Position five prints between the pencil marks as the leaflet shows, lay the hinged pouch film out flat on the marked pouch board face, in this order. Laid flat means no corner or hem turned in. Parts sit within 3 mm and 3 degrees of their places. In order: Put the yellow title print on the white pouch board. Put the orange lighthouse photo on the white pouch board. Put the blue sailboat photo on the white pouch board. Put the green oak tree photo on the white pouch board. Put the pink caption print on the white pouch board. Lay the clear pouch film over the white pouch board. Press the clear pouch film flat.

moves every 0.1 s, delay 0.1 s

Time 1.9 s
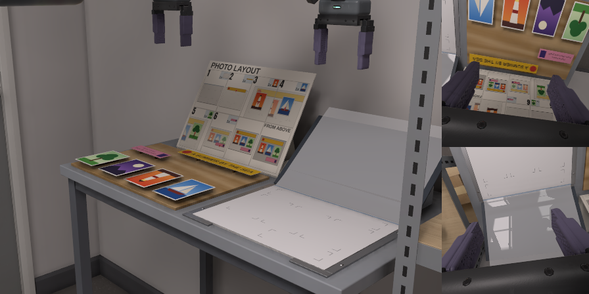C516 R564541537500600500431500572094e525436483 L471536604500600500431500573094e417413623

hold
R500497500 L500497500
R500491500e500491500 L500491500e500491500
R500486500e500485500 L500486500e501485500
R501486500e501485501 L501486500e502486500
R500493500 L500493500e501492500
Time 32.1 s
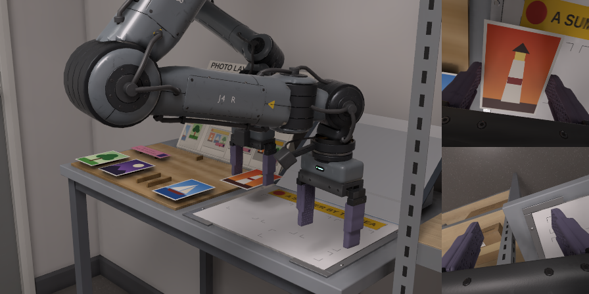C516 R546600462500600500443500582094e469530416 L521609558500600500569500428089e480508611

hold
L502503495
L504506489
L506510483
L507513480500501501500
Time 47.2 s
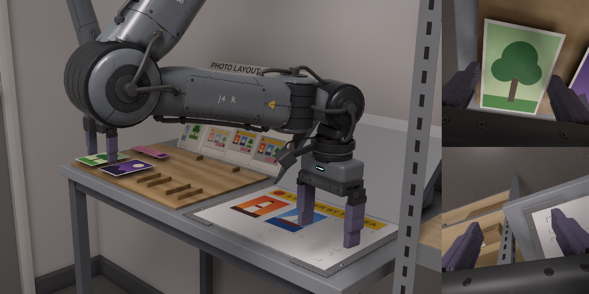C516 R546600462500600500443500582094e469530416 L418618630500600500569499427094e402475618

L500501500500500500496
hold
L500500500500500500497
hold
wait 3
L500491500
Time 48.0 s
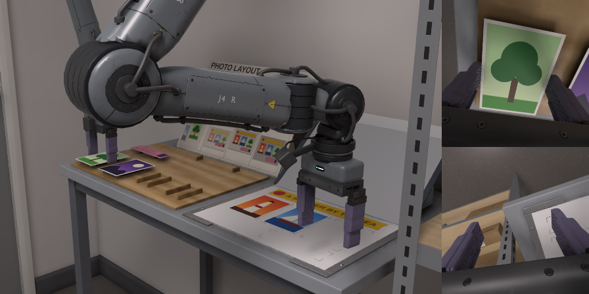C516 R546600462500600500443500582094e469530416 L418619630500600500569499427089e402476618

L502482499
L512474491
L525471480
L537480470
L544492463
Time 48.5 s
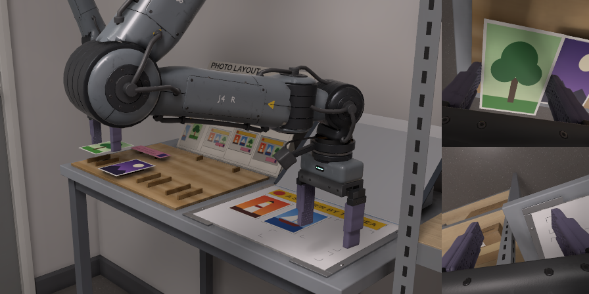C516 R546600462500600500443500582094e469530416 L423608626500600500569500427089e397468615

L548499460
L548501460
L547502461
L548502461
L548501461e537529511
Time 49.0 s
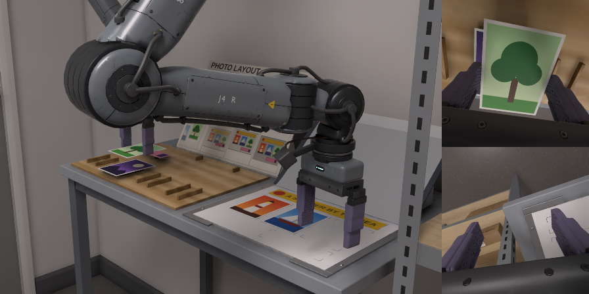C516 R546600462500600500443500582094e470530416 L449606605500600500569500427089e404476620

L547501461
L548501461
L547502460500500501500
L548502461
L548502461e560531495
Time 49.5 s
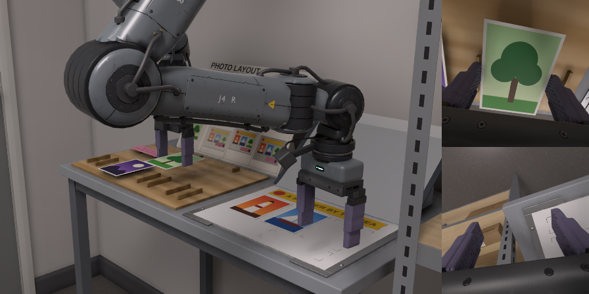C516 R546600462500600500443500582094e470530416 L476607584500600500569500427089e428493624

L547501461e562528490
L547501461e561526484
L547501461
L548501461
L547501461
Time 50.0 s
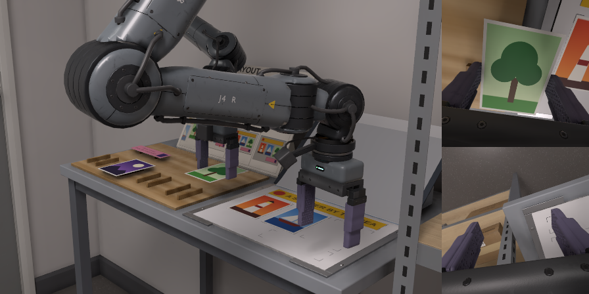C516 R546600462500600500443500582094e470530416 L502608563500600500569500427089e461509618

L547501460
L548501460
L548501461
L547501461
L546501462
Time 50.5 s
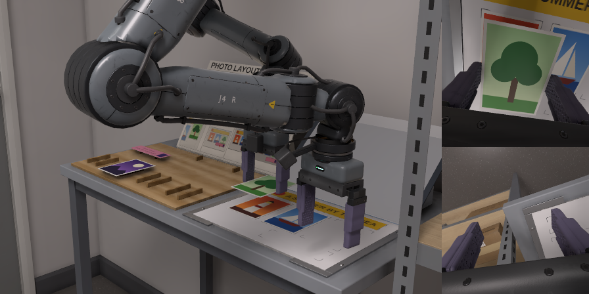C516 R546600462500600500443500582094e470530416 L527608543500600500569500427089e489516599

L543501465
L538501469
L531501474
L524500480
L517500487
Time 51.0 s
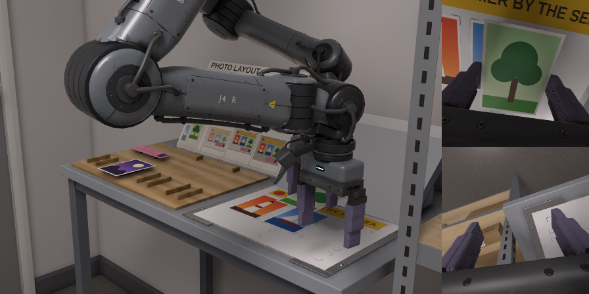C516 R546600461500600500443500582094e470530416 L551609523499600500569500427089e507516576

L510500492
L505500496
hold
hold
hold
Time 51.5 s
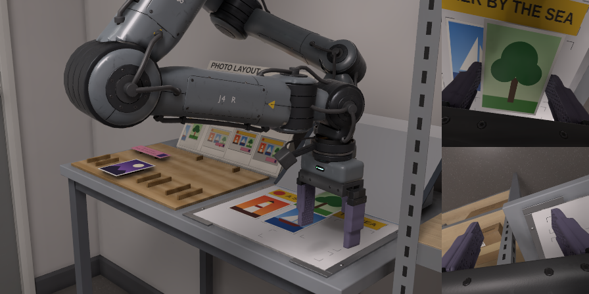C516 R546600462500600500443500582094e470530416 L557609519500600500569500427089e511515570

L502503495
L504506489
L506510483
L508513481
L507515484
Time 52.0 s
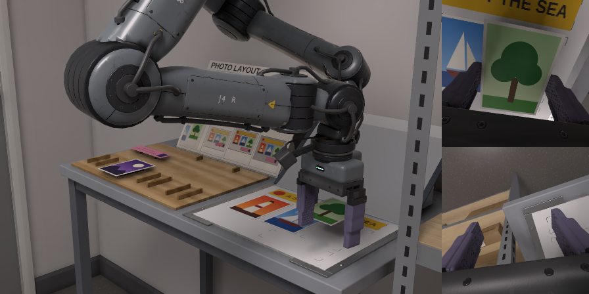C516 R546600462500600500443500582094e470530416 L559613513500600500569500427089e512516565

L505516489
L502515494
L500512498
L501509500
L501506500500500499505
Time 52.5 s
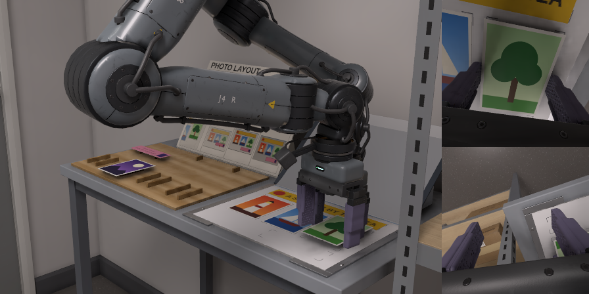C516 R546600462500600500443500582094e470530416 L561620509500600500569500427089e513517555

L500503499
L499502500
hold
hold
hold
L500491501
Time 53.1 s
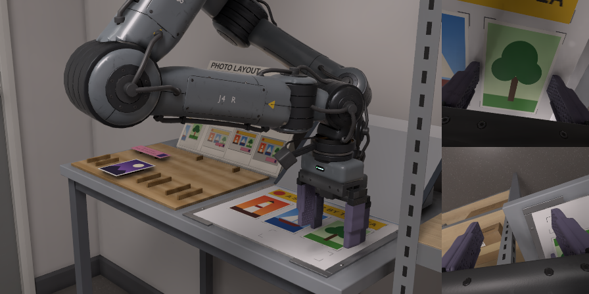C516 R546600462500600500443500582094e469530416 L561622509500600500569500427094e512518554

L499482502500499500497
L494471508500495501500
L486464517500491501500
L477471532500488500500e489495550
L468484543500486500500e488488557
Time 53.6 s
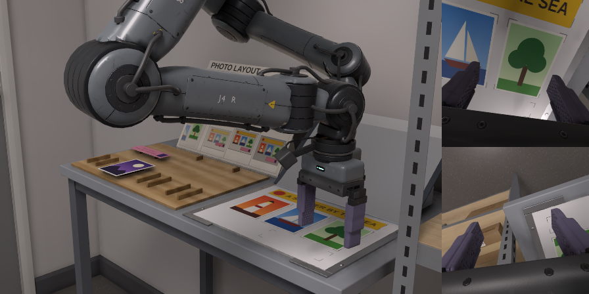C516 R546600461500600500443500582094e469530416 L557608514501600500576499434091e511517565

L462494547500485501497e483487557
L461498548500486501500e479486553
L461500547500486501497e472488550
L462500548500486501500e464493546
L462500547500486501497e458495543
